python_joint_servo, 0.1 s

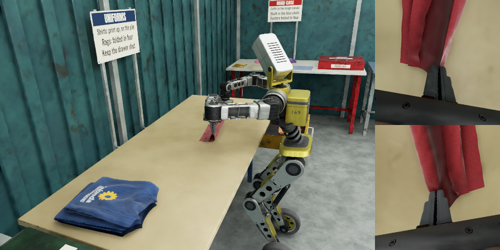R joints 87 46 -87 112 87 -86 -29, 418 -153 890, 5 8 -100, 100 7 6, 2. L joints 95 38 -97 112 91 -80 -12, 404 103 889, 5 -7 -100, -100 -6 -4, 2. Torso joints 349. Base. Camera -182 1711 1620, 40 -84 -37, -91 -41 -5
right.servo_j([1.517, 0.808, -1.522, 1.954, 1.525, -1.499, -0.498])
right.gripper.move(0.002)
left.servo_j([1.656, 0.660, -1.689, 1.962, 1.580, -1.399, -0.212])
left.gripper.move(0.002)
torso.move(0.349)
base.move(0.000, 0.000, 0.000)

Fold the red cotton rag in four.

right.servo_j([1.550, 0.812, -1.484, 1.940, 1.549, -1.517, -0.509])
right.gripper.move(0.000)
left.servo_j([1.687, 0.674, -1.650, 1.948, 1.600, -1.411, -0.248])
left.gripper.move(0.000)
